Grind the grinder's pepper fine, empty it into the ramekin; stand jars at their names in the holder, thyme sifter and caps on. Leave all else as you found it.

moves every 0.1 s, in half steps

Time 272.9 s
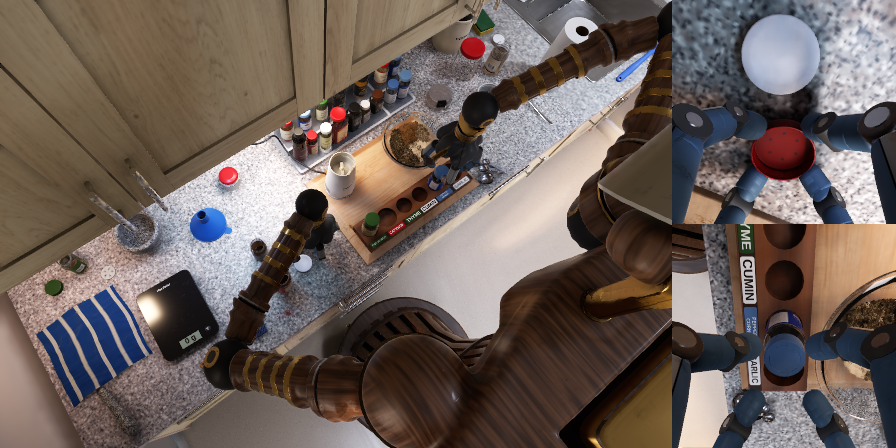C570 R582787400498600500514501599058t500461679i539500679m500539678r461500679e673668419 L487826355500600500407500464048t500533679i533500678m500465678r466499678e444760260

R480468485493490510500 L502460496505504493500
R466466479490486519500t500496500 L502450496510508487500
R455466472484480528500 L504442495518512479500
R447466466481476533500e536522483 L509436495524516473500
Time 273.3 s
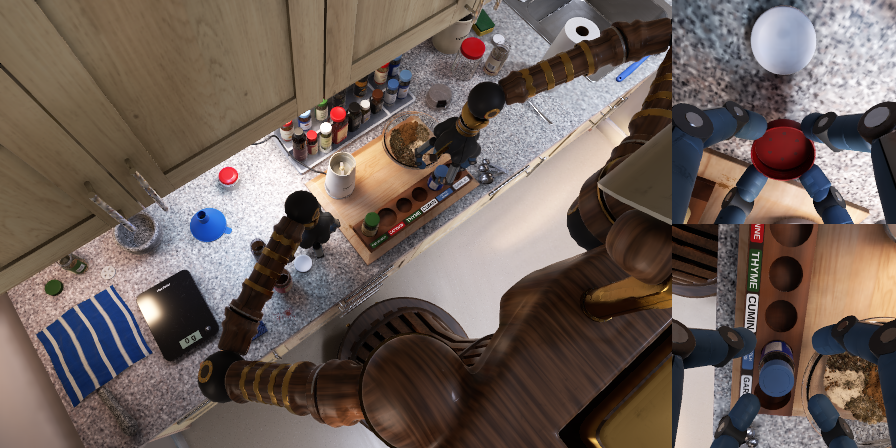C570 R575781396486599491503509600070t500456679i545500679m500545678r455500679e679668415 L488816355509599508405511470048t500533679i533500678m500465678r466499678e442759254

R442468467481474535500e530538487 L509434493528520471500
R441470466482474538500e537560485 L509436493528520471500
R439472465483474540500e534572486 L509436495530520469500
R440470468486476542500e531584489 L510436498532518470500
